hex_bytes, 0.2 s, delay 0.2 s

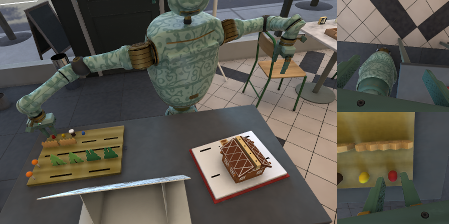R -665 734 651, 0 100 0, -96 0 -28, 28. L 550 563 913, 0 100 0, -4 0 -100, 110. Base. Camera 763, -5 69 73, 100 7 0

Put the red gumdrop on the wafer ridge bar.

7FE80280B800800800BF9800800800800800800000800800800
